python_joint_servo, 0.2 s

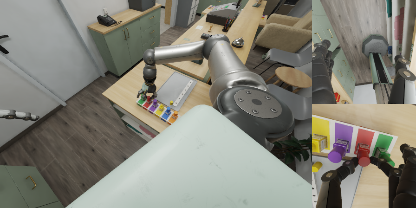R joints 81 55 -97 105 -73 -10 103, 500 -284 967, 7 5 -100, 81 58 8, 19, tips 0 -19 145, 23 78 145, 0 18 146, -23 84 143. L joints 144 40 -132 110 -75 35 -121, 491 268 1254, 0 0 -100, 0 -100 0, 126, tips 0 76 145, 23 -74 147, 0 -74 147, -23 -74 147. Torso joints 864. Base. Head -38 57. Camera 110 -44 1577, 43 -34 -84, -62 -79 0
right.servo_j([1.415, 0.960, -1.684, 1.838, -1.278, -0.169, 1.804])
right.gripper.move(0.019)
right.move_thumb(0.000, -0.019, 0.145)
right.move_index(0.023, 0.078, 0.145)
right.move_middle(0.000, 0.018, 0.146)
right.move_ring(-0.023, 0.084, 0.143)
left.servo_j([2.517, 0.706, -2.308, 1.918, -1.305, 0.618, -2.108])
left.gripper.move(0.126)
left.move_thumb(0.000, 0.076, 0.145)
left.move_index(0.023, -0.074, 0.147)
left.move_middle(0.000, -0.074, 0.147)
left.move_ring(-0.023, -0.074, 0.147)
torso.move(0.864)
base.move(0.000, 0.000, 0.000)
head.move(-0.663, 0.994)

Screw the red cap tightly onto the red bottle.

right.servo_j([1.420, 0.953, -1.695, 1.850, -1.280, -0.197, 2.033])
right.gripper.move(0.004)
right.move_thumb(0.000, -0.003, 0.138)
right.move_middle(0.000, -0.006, 0.135)
right.move_ring(-0.023, 0.088, 0.140)
